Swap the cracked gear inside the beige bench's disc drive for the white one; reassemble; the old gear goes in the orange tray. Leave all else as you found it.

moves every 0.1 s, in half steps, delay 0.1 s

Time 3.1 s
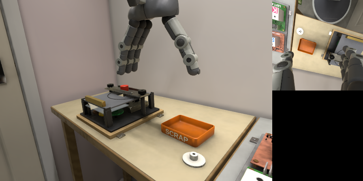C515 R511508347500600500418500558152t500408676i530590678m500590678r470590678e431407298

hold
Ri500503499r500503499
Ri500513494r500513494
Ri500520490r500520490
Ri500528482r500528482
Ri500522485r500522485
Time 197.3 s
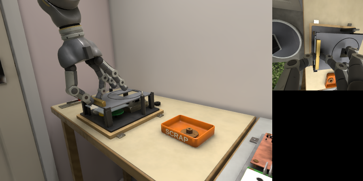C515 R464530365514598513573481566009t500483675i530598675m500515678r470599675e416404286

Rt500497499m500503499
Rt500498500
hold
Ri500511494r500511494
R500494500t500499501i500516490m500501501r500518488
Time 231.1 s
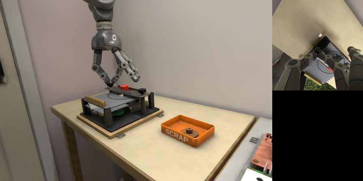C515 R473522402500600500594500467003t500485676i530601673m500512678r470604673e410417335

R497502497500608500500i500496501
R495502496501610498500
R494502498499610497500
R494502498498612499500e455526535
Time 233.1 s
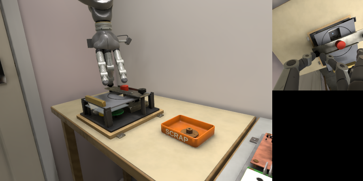C515 R472523401501600499550499414012t500481676i530624658m500516678r470624658e406419337

R501500503499394502500
R501500503499394502500
R502500501499396502500t500501500
R499500502500396500500e519496490
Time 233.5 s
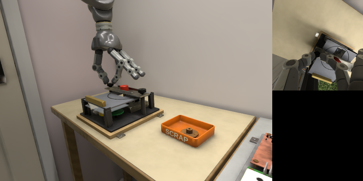C515 R473523402501600499598499479013t500480676i530625657m500516678r470625657e413416333

R500500504500396500500
R499500502499396502500t500501500
R500500500499396502500
R499500502500396500500t500501500
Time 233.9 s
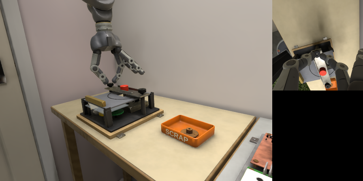C515 R473523403501600499583500556012t500481676i530625657m500516678r470625657e417415331

R497500503500396500500
R497500501497396501500
R498500499497396501500
R498500499499398502500
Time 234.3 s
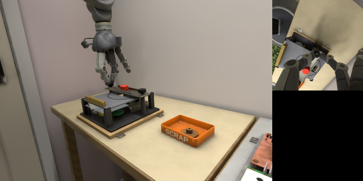C515 R472523403501600499516501599012t500481676i530625657m500516678r470625657e421414328

R498500499499398502500
R498500499500400500500
R496500499500400500500e507498494
R497500497499400502500
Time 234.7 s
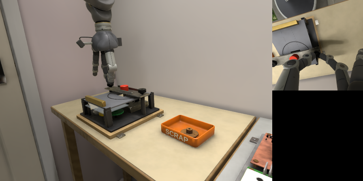C515 R471523403501600499441501581012t500481676i530625657m500516678r470625657e424414326

R499500497499400502500
R501500498500400500500
R499500497500400500500
R499500497497402501500
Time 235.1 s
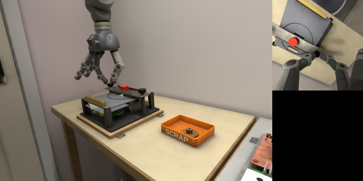C515 R471523402501600500401501516012t500481676i530625657m500516678r470625657e426413324

R501500498497432501500
R502500501500472500500
R500500500
hold
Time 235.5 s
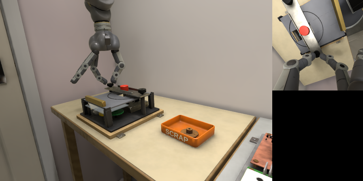C515 R471523402501600499403501475011t500482676i530625657m500516678r470625657e428413323

Rt500502500m500499500
R500500500500502500500t500505500m500495500
R500500500500506500500
R499500502500520500500t500505500m500495500
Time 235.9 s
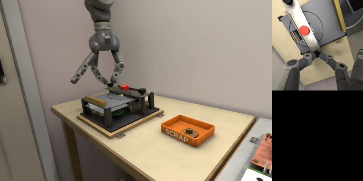C515 R471522402501600499403501478006t500484676i530625657m500513678r470625657e428413323

R499502502500540500500t500506500m500495500
R499502502500566500500t500503500m500495500
R500502500500588500500t500502499m500497499r500499501
R500502500501598498500t500505497i500497503m500493496r500494505
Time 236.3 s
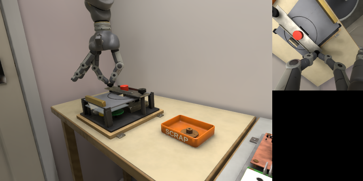C515 R471522402501600499403501525002t500486677i530625657m500512679r470625657e426413324

R502504501501600498500t500506497i500492507m500492496r500493506e482502513
R502502501500600500500i500491508r500493506
R502502501500600500500i500491507r500492506
R502502501501600498500i500492506r500492506
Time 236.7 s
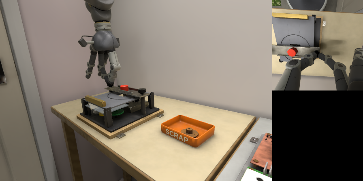C515 R472522403501600499448501586003t500486676i530616665m500512678r470617663e423414327

R502502501501600498500i500494504r500492506
R503502499501600498500i500494504r500492505
R503502499501602498500i500495503r500492505
R503502499501604498500i500494503r500493504e479504511
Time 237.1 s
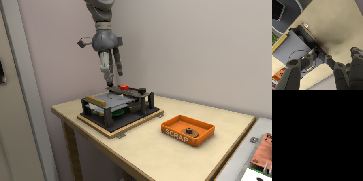C515 R472523403501600499524501597003t500486676i530609670m500512678r470607670e420415329

R503502497501604498500i500495503r500493504
R501502496501604498500i500495503r500494503
R501502496501604498500i500494503r500495502
R501502496501604498500i500496502r500496502
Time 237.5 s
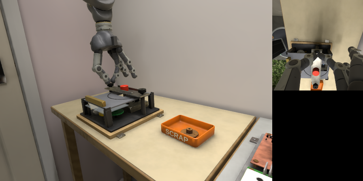C515 R473523403501600499587500550003t500486676i530602673m500512679r470600674e416415331

R501502496501604498500
R501502496501606498500i500497501e473508516
R500502496501606498500
R500502496501606498500
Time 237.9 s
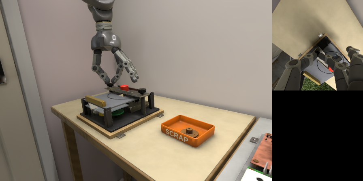C515 R473523402501600499596499471003t500487676i530598675m500513679r470598675e411417334

R500502496501608498500
R498502495501610498500e464514523
R497502497501610498500
R497502497499610497500
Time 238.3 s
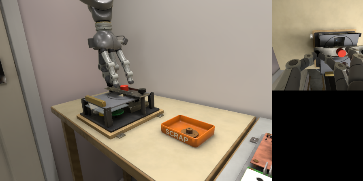C515 R472523401501600499542499409003t500486676i530597675m500512679r470597675e404420339

R498502499499612497500
R498502499501614498500
R498502499501616498500
R498502499501590498500
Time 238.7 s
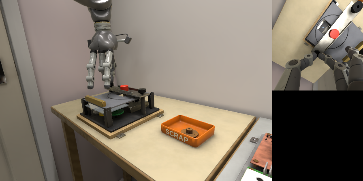C515 R471523402501600499457500410002t500486676i530597675m500512678r470597675e394426346

R500502500499542497500
hold
hold
R501502498499494502500
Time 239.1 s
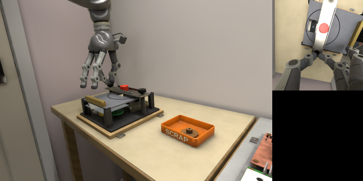C515 R471523402502600498440500420002t500486676i530597675m500512678r470597675e392428348

R501502498499488502500t500503498i500507496m500495497r500507496
R501502498500472500500t500499499i500517490m500501499r500517490
R503502499500452500500t500496500i500522486m500504500
R503502497497422501500t500495500i500520486m500505500r500516489
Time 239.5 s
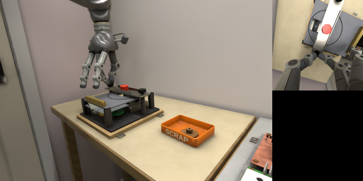C515 R472523401502600499459500409004t500485676i530611667m500512678r470611668e394426346

R503500499497396503500i500514490r500514489
R502500501499386504500t500495500
R504500501499386502500t500496501
R504500501499388502500
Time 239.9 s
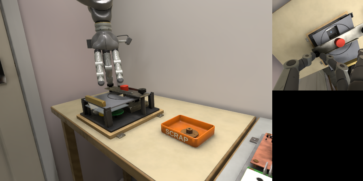C515 R472523401501600498540498408013t500481675i530625657m500517678r470624658e404420339

R501500503497390501500
R501500503497392501500
R501500503499394502500
R501500503499396502500t500501500e522492487
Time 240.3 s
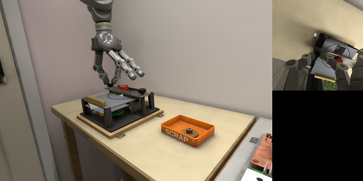C515 R473523402502600498595498469014t500479676i530625657m500517678r470624657e411417334

R502500501499396502500
R499500502499396504500t500502500
R499500502497396501500
R499500504497396501500
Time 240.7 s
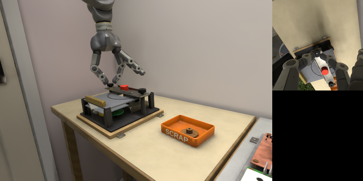C515 R473523402502600498588499548013t500481676i530625657m500517678r470624657e416415332

R497500501499396502500
R500500500499396502500
R498500499499396502500
R495500502497396503500
